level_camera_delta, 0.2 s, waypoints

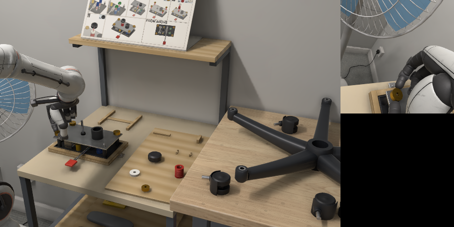R -397 727 1310, -2 100 3, -47 -4 88, 16, tips 23 39 155, 27 90 157, 9 63 98, -14 59 88, -31 58 80. Base. Camera 785, 0 44 90, 100 -1 0

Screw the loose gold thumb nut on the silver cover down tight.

R500500500500500501489t486509499i513492499m500500500r500500500l500500500 B500500500
